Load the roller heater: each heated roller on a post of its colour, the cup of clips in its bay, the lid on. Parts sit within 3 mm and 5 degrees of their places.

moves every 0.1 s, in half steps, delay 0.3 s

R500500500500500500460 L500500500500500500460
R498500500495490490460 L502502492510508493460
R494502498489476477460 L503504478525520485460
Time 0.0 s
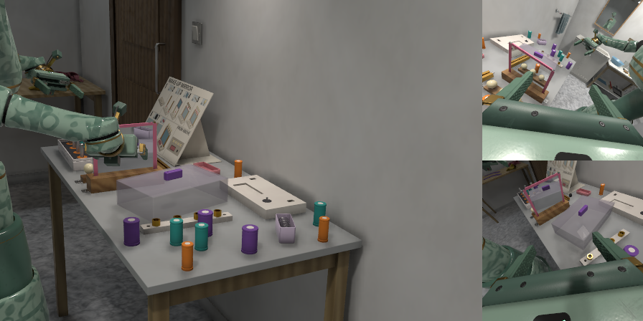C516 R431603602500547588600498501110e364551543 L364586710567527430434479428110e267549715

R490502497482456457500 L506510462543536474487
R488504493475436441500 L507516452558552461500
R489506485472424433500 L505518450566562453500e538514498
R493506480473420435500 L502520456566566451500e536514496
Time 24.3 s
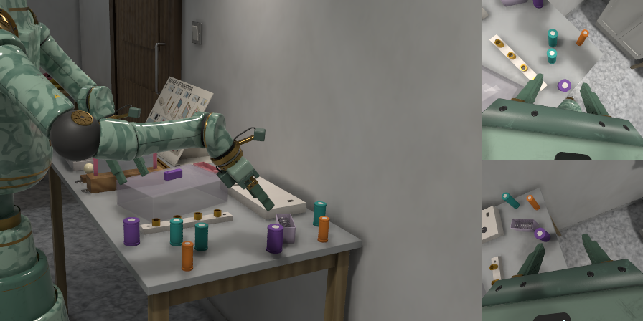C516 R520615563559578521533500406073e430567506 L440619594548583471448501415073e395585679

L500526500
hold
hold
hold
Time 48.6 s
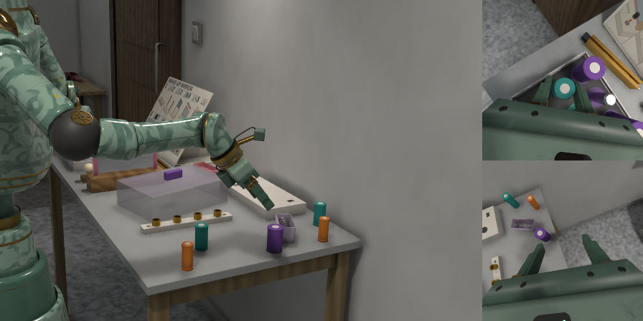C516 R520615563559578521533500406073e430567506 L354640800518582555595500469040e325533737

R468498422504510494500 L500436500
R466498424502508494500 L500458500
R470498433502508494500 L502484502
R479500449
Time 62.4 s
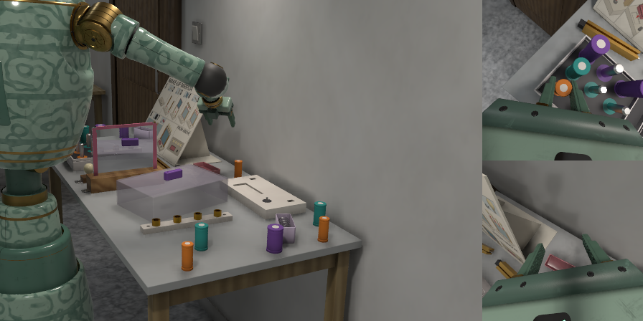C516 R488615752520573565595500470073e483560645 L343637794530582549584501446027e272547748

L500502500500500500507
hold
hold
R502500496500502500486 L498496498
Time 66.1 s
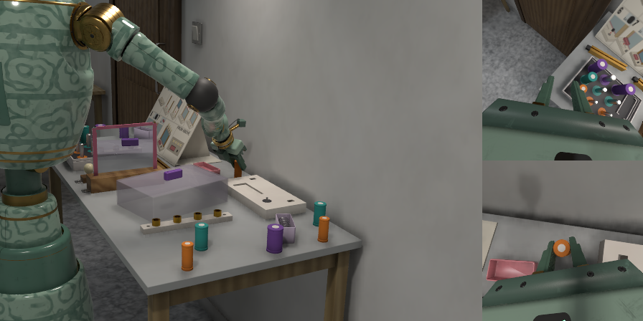C516 R505648731539579547577500436027e477570641 L323609800534578553584500446034e250530739

R435446519500486500500
R411454529500482500500
R399462531500480500500
R392470534500478500500
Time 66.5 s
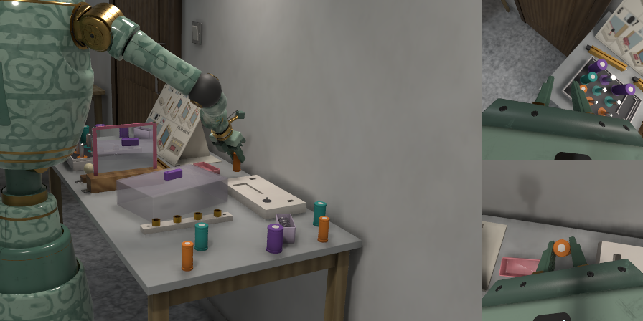C516 R502640732538579548578500437027e480566639 L323609800534578553584500446034e250530739

R394474534500478500500
R392474534500478502500
R390476534500478502500e476530531
R390476536500476500500
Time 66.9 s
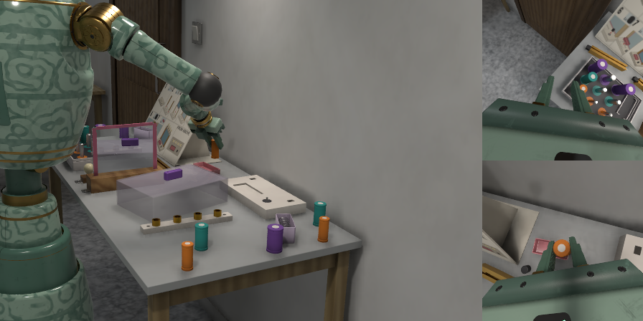C516 R481631739532579553586500449027e479567641 L323610800534578553584500447034e250530739

R390478534500476500500
R390478534500476500500
R392478534500476502500
R394476534500476502500
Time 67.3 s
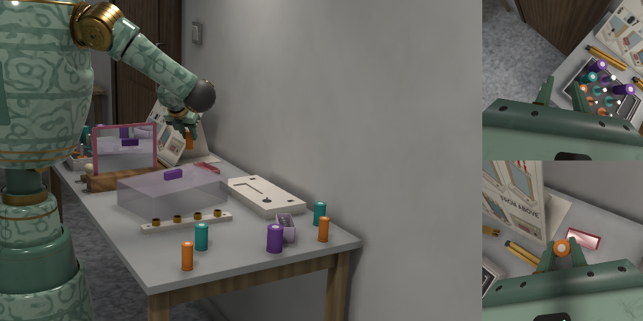C516 R458625746522579557593500464027e475573648 L323609800534578553584500446034e250530739

R390476534500476500500
R392476534500476500500
R392478534500476502500
R392478532500476502500e449516557
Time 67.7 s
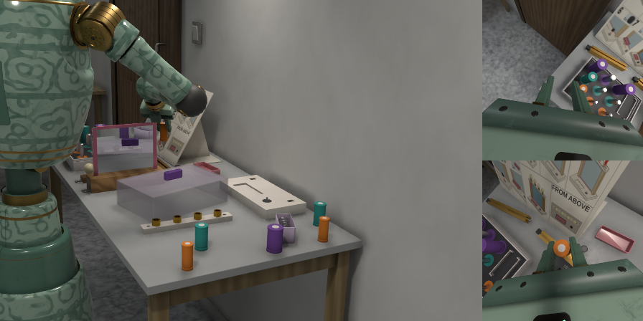C516 R434621753511579560598500482027e468578659 L323610800533578553584500447034e250530739

R392476532500476500500
R390476532500476500500
R392476532502476502500
R392478532502476502500
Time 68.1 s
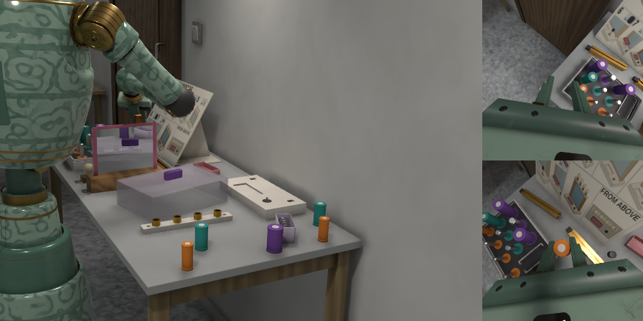C516 R411616760500579561600500499027e458582671 L323610800533578553585500447034e250530739

R394478532500476502500
R390482532500478500500e429490554
R390488532500478500500e424488548
R392500532500478502500e424486542
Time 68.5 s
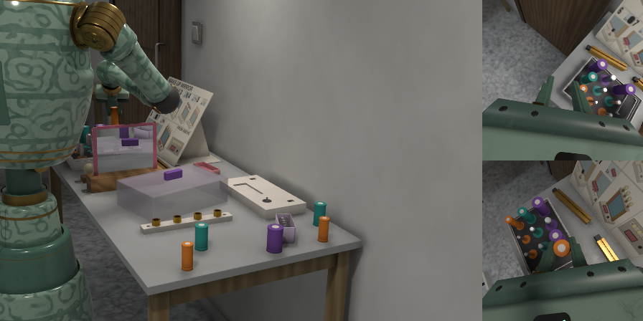C516 R387611767490579561599500517027e445582685 L323609800533578553585500447034e250530739

R396516531500480502500
R411540525502482502500
R433556518502484502500
R462556510502486502500
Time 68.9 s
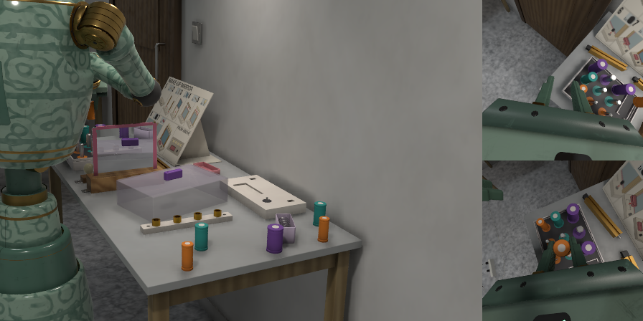C516 R363609774480579558594500533027e429578696 L323609800534578553585500447034e250530739

R486546503500492500500
R500528500500496500500
hold
hold
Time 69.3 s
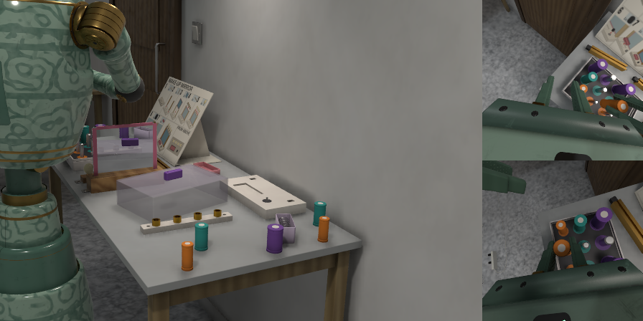C516 R348619778472579555589500545027e417577699 L323610800534578553585500447034e250530739

hold
hold
R500508502
R498516502
R498520502
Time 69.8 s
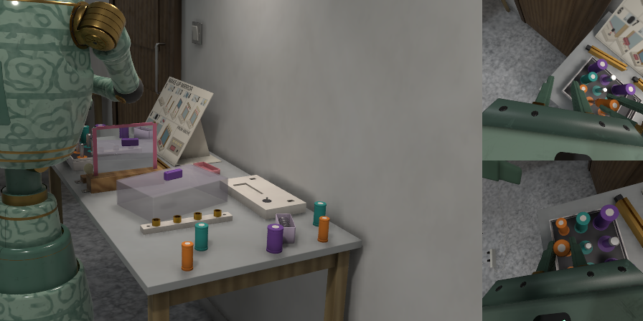C516 R347622779471579555589500547027e417578699 L323609800534578553584500446034e250530739

R500522500
R500528498
R502534498
R500538500
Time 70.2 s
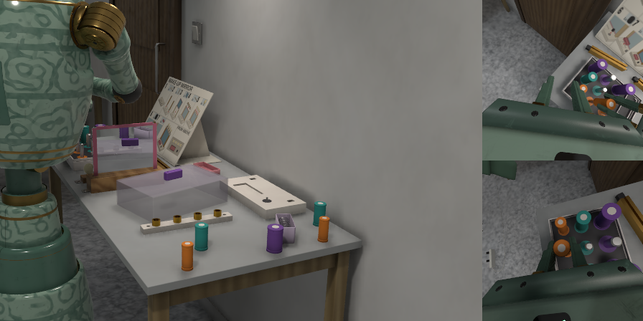C516 R347625779472579555589500546027e415578698 L323610800534578553584500447034e250530739

R500540500
R500534498
R500522498
R500510498
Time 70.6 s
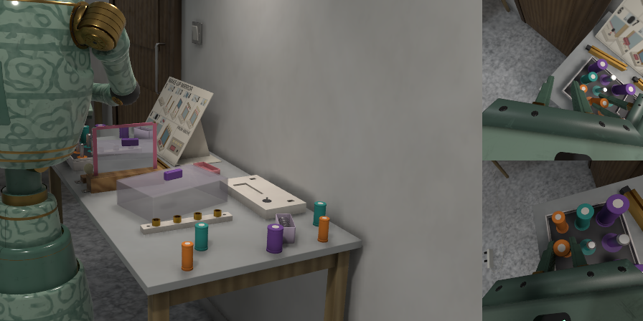C516 R347633779471579555589500547027e414579697 L323610800534578553584500447034e250530739

R502504500500500500510
R502502500500500500507
hold
hold
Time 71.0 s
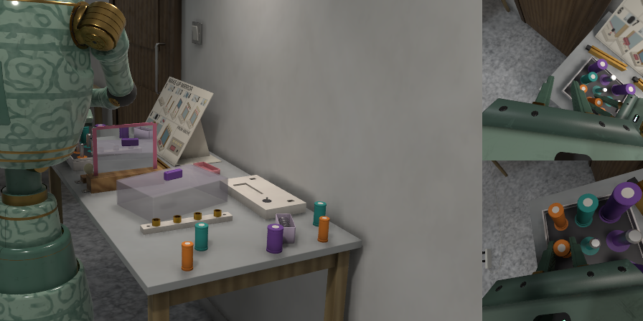C516 R347638779471579555589500547027e412580697 L323610800534578553584500447034e250530739

R500494500
R500472500
R502446498
R514422493500506500500
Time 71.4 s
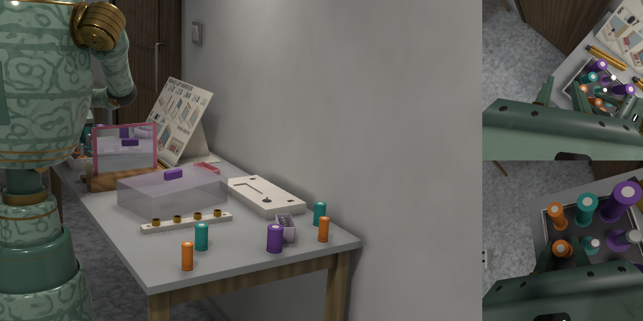C516 R347639779471579555589500547034e412580697 L323610800534578553584500446034e250530739

R531412484500514500532
R557422473500518500500e555512481
R580442462500522500500
R594460453500524500500
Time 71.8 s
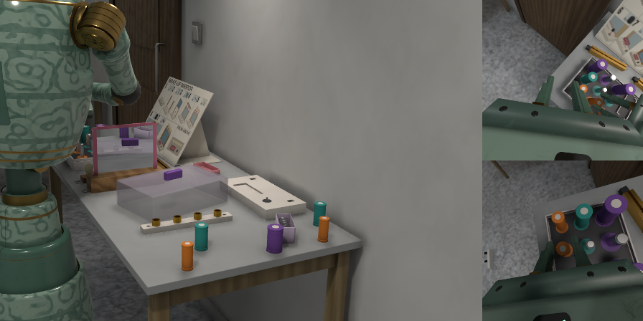C516 R349628779472579555589500545034e416579698 L323610800534578553584500446034e250530739

R602468451502526500500
R603478449500526498500
R601482449500526498500
R603486449500526500500e561514441
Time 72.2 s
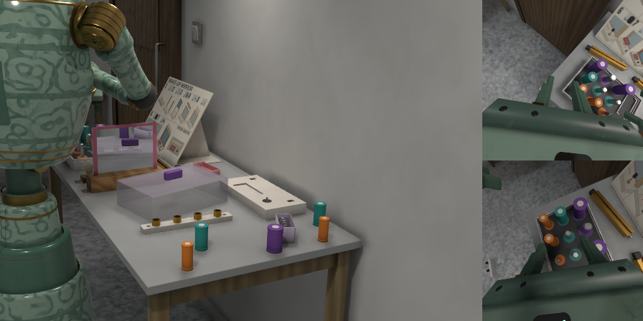C516 R364615771481578559595500531066e430582692 L323610800534578553584500446034e250530739

R605488448500526500500
R605488446500528498500
R605488446500528498500
R603490447500528500500
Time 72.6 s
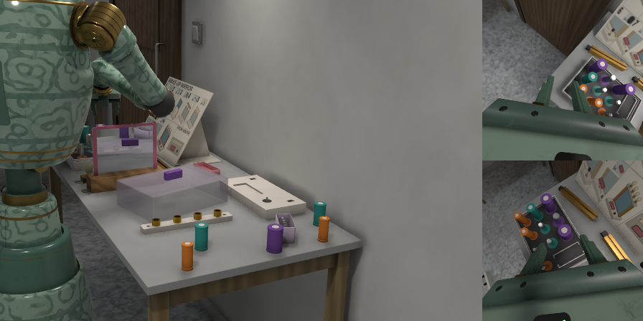C516 R386610760492578563599500512066e445585680 L323610800534578553584500446034e250530739

R603492445500528500500
R603494441500528498500e550486427
R603496439500528498500
R601498439500530498500
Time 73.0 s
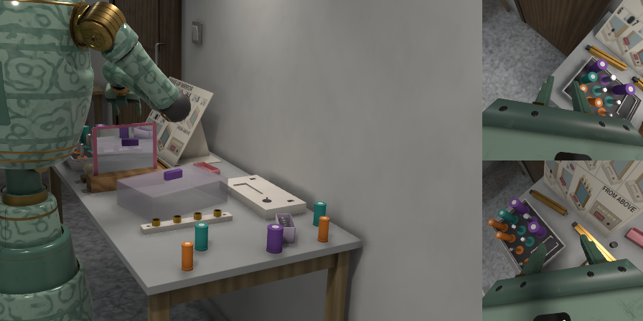C516 R408608749505577563600500492066e458584667 L323609800534578553584500446034e250530739

R601498439500530498500
R599500437498528500500
R601502433498528500500
R597504433500528498500
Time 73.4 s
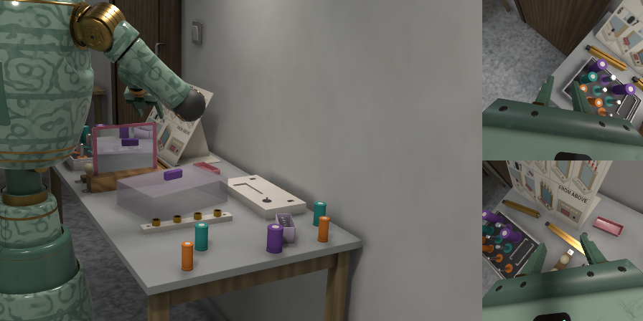C516 R430606737518577562596500472066e469579651 L323609800534578553584500446034e250530739

R597506431500528498500
R594506429500526500500
R592506429500526500500
R592508427500526498500
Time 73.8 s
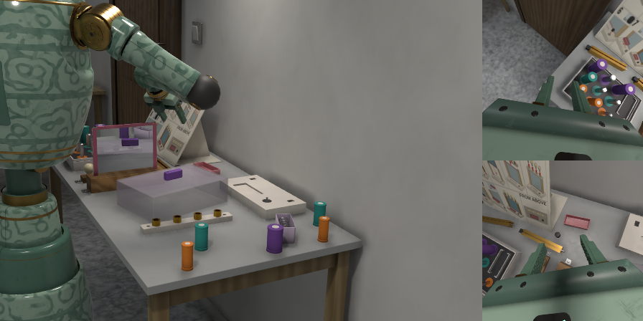C516 R452607723530577556588500453066e480566634 L323609800534578553584500446034e250530739

R592510427498526498500
R592510427498526500500
R592510427500526500500
R592508427500526500500
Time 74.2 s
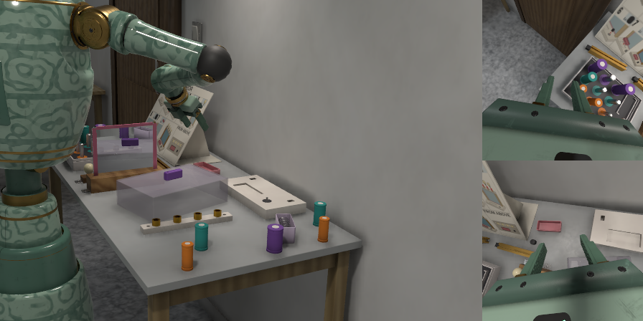C516 R472609708540577550578500437066e487544622 L323609800534578553584500446034e250530739

R590508427498524500500
R590508427498524498500
R590510425498524498500
R590510425500522500500
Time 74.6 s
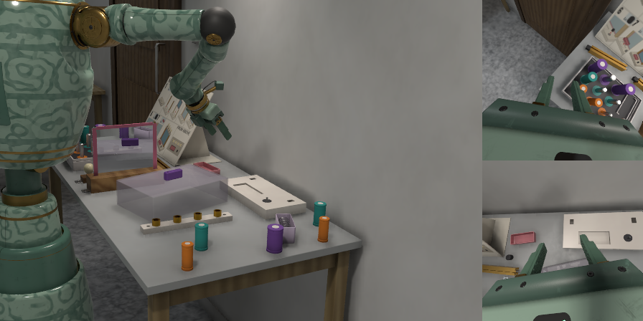C516 R492611693548577541564501423066e488521620 L323609800534578553584500446034e250530739

R588508427500522500500
R590508427500522500500
R588508427498522500500
R588508427498522500500
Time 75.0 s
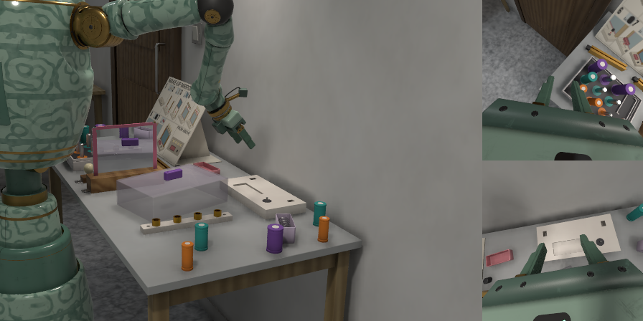C516 R511614677554578532550500414066e486510620 L323609800534578553584500446034e250530739

R586510427500520500500
R588512427500520500500
R588514427500520500500
R586520427498520500500
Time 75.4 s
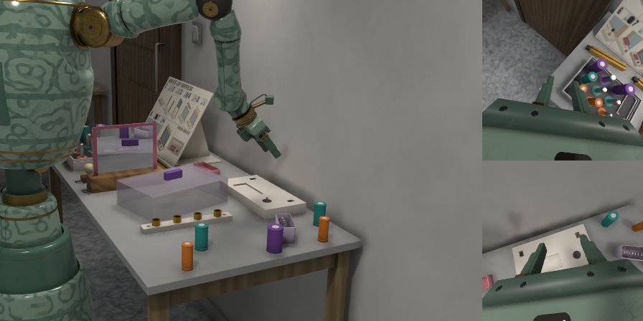C516 R531616662558578522536500407066e485508620 L323609800534578553584500446034e250530739

R583526432498518500500
R575538438500516500500
R563544447500516500500
R536530468
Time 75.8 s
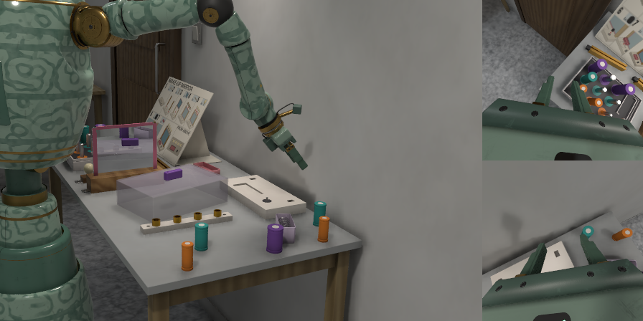C516 R550620646560579514522500402066e486513620 L323609800534578553584500446034e250530739

R511510489
R500500500
hold
R500504500
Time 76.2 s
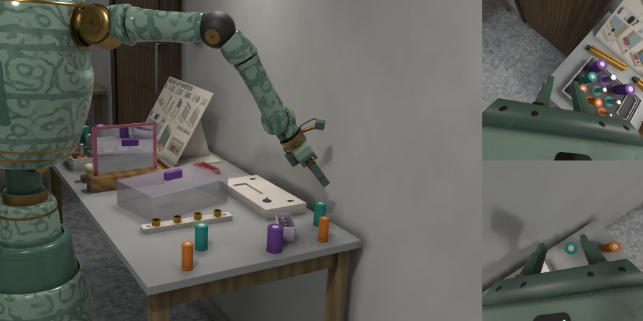C516 R563628635561579507512500401066e488526620 L323609800534578553584500446034e250530739

R504516498500504500500
R508528494500506500500
R506522492
R504508496
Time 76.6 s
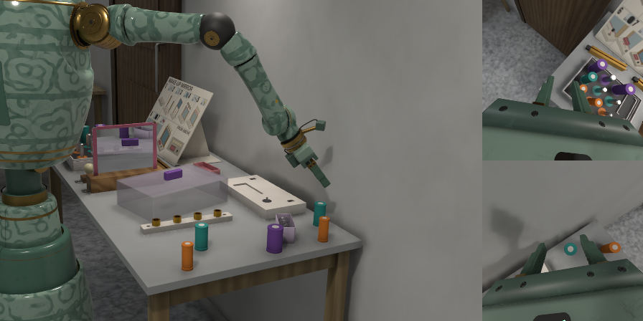C516 R563628635561579507512500401066e488526620 L323609800534578553584500446034e250530739

hold
hold
R498522494
R495544488
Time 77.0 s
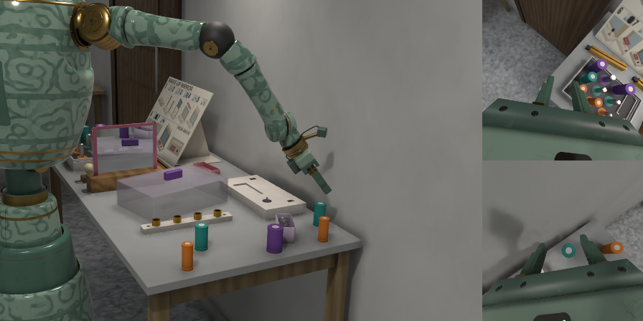C516 R565632634561579505509500400066e487532619 L323609800534578553584500446034e250530739

R497560488
R500564494
R500556498
R500540500500500500476
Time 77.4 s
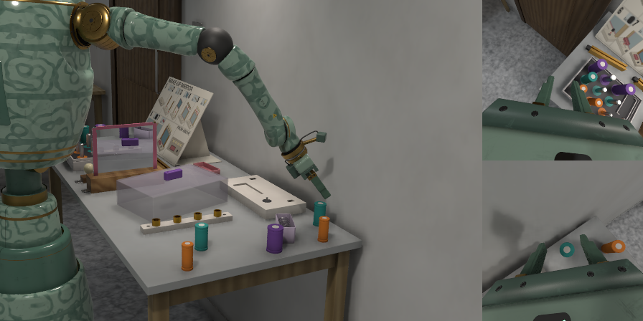C516 R564637633561579505509500400066e486537617 L323610800534578553584500446034e250530739

R502520500
R500508500
hold
hold
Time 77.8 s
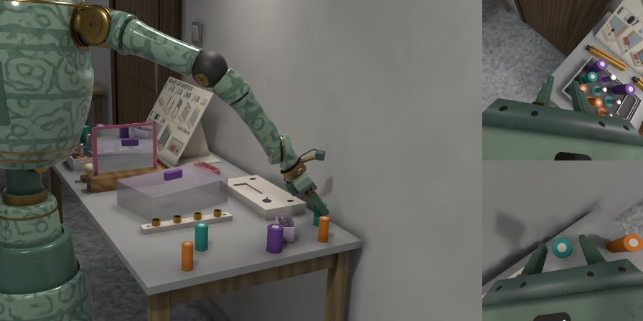C516 R564648632561579505509500400048e483550617 L323609800534578553584500446034e250530739

R500500500
R500500500500500500487
hold
hold
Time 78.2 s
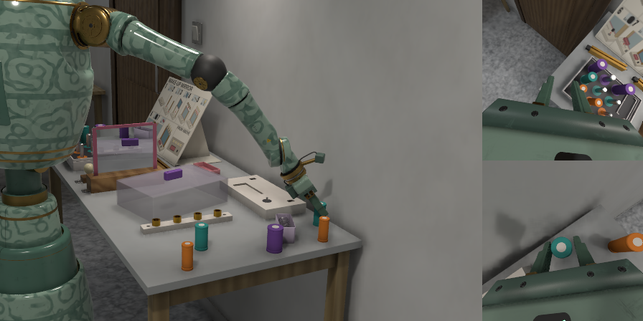C516 R564649632561579505509500400042e483552618 L323609800534578553584500447034e250530739

R500498500500500500492
R500494500
R500474500
R496452504
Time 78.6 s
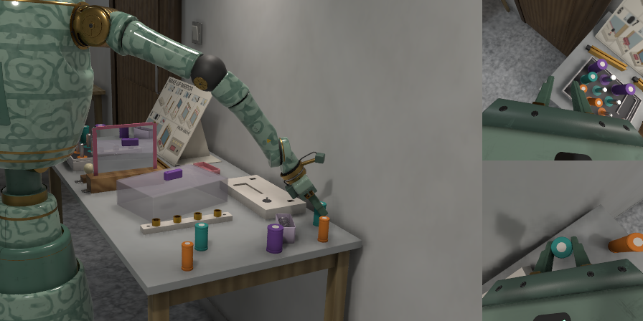C516 R564650633561579505509500400033e483552618 L323609800534578553584500447034e250530739

R481438527500498500500
R467438556500496500500
R454446579500494500500
R449452589500494502500
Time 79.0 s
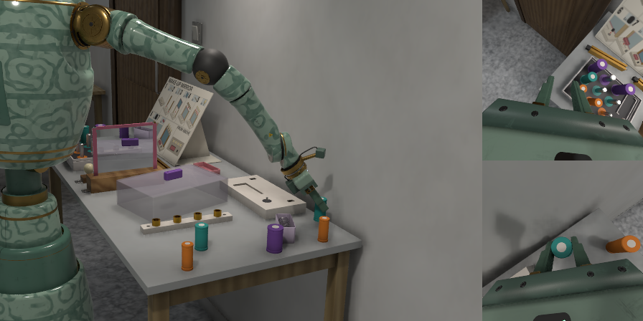C516 R564644633561579505509500400033e484546617 L323609800534578553584500446034e250530739

R447460589500494502500
R447462591502492500500
R445464593502492500500
R447466593500492502500
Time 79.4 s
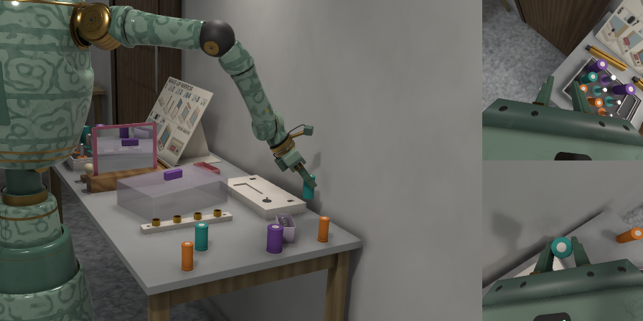C516 R555632648561579507513499401033e488529620 L323610800533578553585500447034e250530739

R447468593500492502500
R447468593500490500500
R445470593500488500500
R445470593500488500500
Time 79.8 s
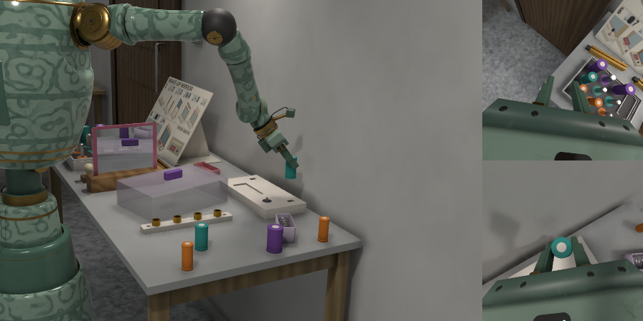C516 R544624667561579511518500402033e488524623 L323609800533578553585500447034e250530739

R445470591502488500500
R443470591502488500500
R437474589500486500500
R430476586500484500500
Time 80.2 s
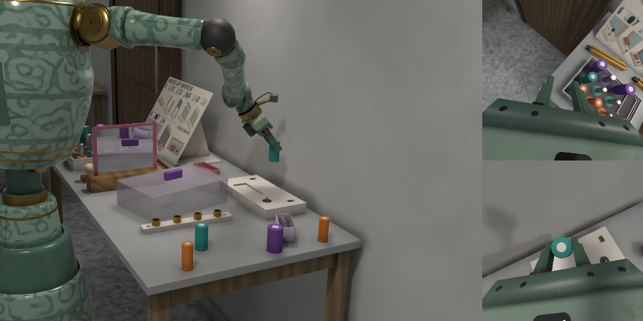C516 R532618687560579515526499403033e488532621 L323609800534578553584500447034e250530739

R424480582500484500500
R420484580500482500500
R416488576500480500500
R414490573502480500500
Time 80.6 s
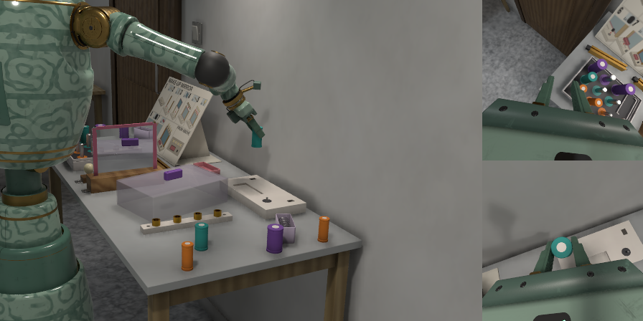C516 R518611707558579522535500406033e484552624 L323609800533578553584500447034e250530739

R409494567502478500500
R405496561500476500500
R401500555500474502500
R397504553500474502500
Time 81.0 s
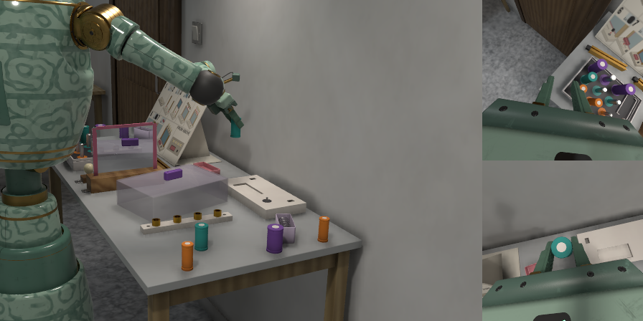C516 R500608723554579529548500412033e480565635 L323609800533578553585500447034e250530739

R398508549500472500500
R396508547500470500500
R394508546502470502500
R394508544502470502500
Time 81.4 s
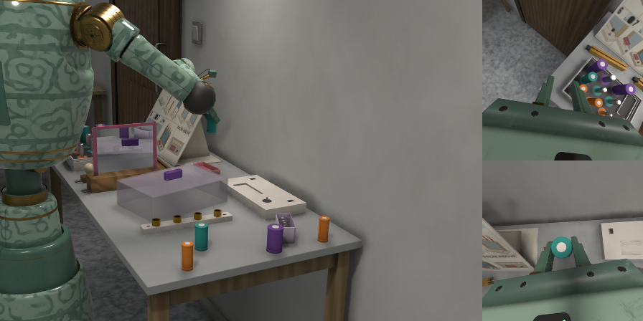C516 R479608736547579539563500423033e474574645 L323609800533578553585500447034e250530739

R394510544500468502500
R392510546500466500500
R392508546500464500500e460520544
R394508546500464502500e460516544
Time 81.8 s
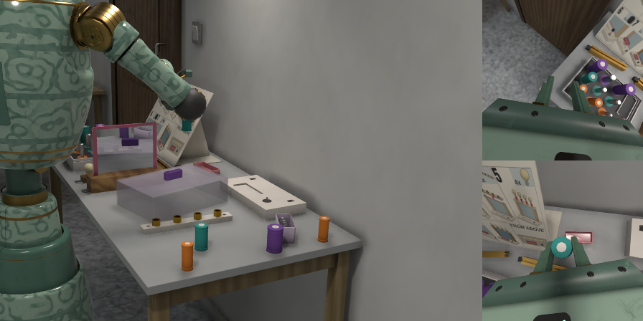C516 R456610746538579549579500438033e467580655 L323609800533578553585500447034e250530739

R394508546500464502500
R392508546502462502500
R392508544502462502500
R394508544500462502500
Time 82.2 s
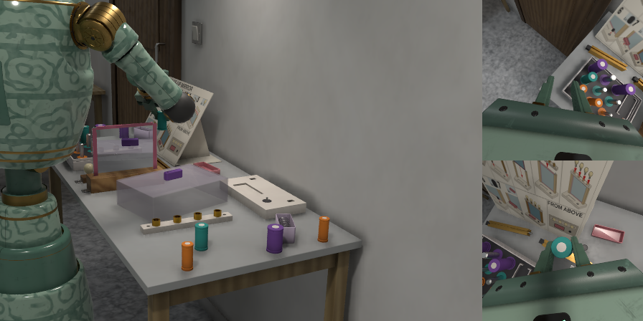C516 R433612756524579556592500461033e459584665 L323609800534578553585500447034e250530739

R394508544500462500500
R392508544500462500500
R392510544500464502500
R392510544500464502500e444490549
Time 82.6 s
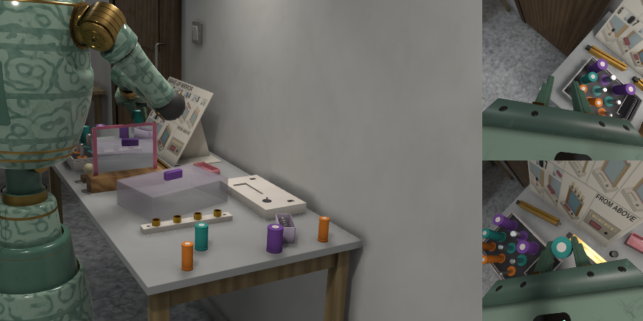C516 R410614765508579561599500488033e450585676 L323609800533578553585500447034e250530739

R396510541500464502500
R396512541500464502500
R402516539500468502500
R412520537500470502500
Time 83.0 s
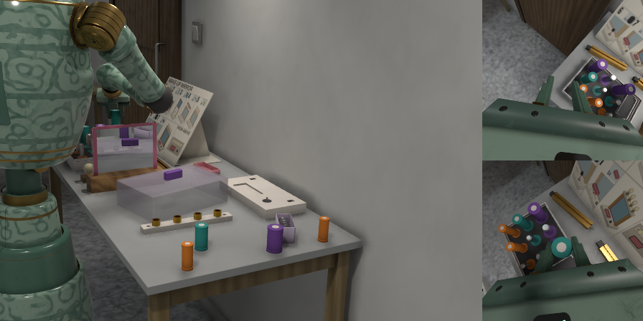C516 R386616775491579561599499515033e439582687 L323610800533578553585500447034e250530739

R435520525500478502500
R461520514500486502500
R484512507
R498504502
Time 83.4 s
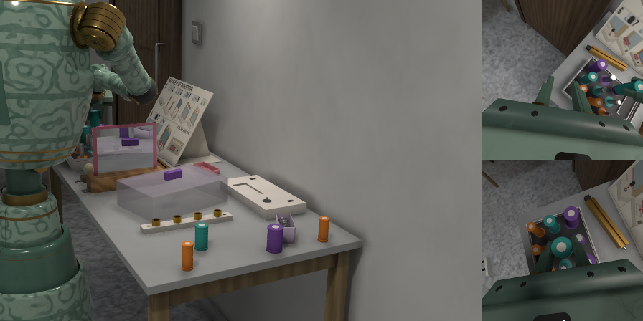C516 R365620784477579557592499539033e426577697 L323610800533578553585500447034e250530739

hold
R500500498500500500500
hold
hold
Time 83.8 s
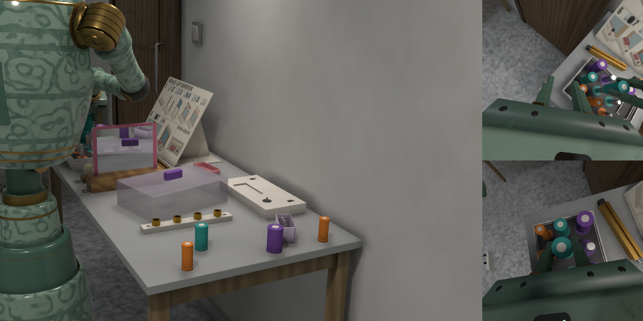C516 R359622786473579555589500545033e421576699 L323610800534578553584500446034e250530739

R502508498
R502518496
R500522496
R500522498
R500526500
R500534498
